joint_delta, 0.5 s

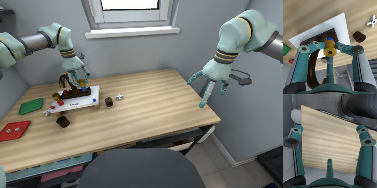R joints 105 54 -83 110 -123 133 100, 439 -282 202, 0 0 -100, 0 100 0, 142, tips 0 -82 147, 71 41 147, -71 41 147. L joints 111 38 -114 63 -106 111 -83, 590 343 152, -6 1 -100, 36 -93 -3, 30, tips 0 23 146, 20 -11 146, -20 -11 146. Torso joints 310. Base. Camera 109 -1 510, 72 -1 -69, -1 -100 0

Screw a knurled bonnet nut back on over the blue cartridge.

L494502502503500494505485t500488495i487509493m513510494 B500500500
